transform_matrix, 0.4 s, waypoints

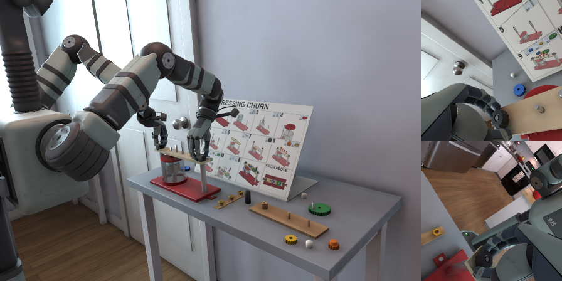R 473 -150 137, 0 0 -100, -99 -16 0, 23, tips 13 20 104, 20 56 105, 5 55 106, -8 33 56. L 475 72 136, 0 0 -100, -87 -49 0, 29, tips 13 -17 105, 20 -58 106, 5 -58 106, -8 -33 56. Base. Camera -184 -902 469, 66 70 -27, 72 -69 -7
right matrix: 0.165 -0.986 -0.002 0.473 -0.986 -0.165 -0.002 -0.150 0.001 0.002 -1.000 0.137; gripper: 0.023; thumb: 0.013 0.020 0.104; index: 0.020 0.056 0.105; middle: 0.005 0.055 0.106; ring: -0.008 0.033 0.056
left matrix: 0.492 -0.871 0.005 0.475 -0.871 -0.492 -0.002 0.072 0.004 -0.003 -1.000 0.136; gripper: 0.029; thumb: 0.013 -0.017 0.105; index: 0.020 -0.058 0.106; middle: 0.005 -0.058 0.106; ring: -0.008 -0.033 0.056
base: 0.000 0.000 0.000

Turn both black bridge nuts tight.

right matrix: 0.165 -0.986 -0.002 0.473 -0.986 -0.165 -0.001 -0.150 0.000 0.002 -1.000 0.137; gripper: 0.005; thumb: 0.015 0.047 0.095; index: 0.018 0.043 0.101; middle: 0.005 0.042 0.100; ring: -0.008 0.033 0.053
left matrix: 0.488 -0.873 0.000 0.475 -0.873 -0.488 -0.003 0.071 0.003 0.001 -1.000 0.136; gripper: 0.013; index: 0.020 -0.058 0.105; middle: 0.005 -0.047 0.105; ring: -0.008 -0.034 0.055
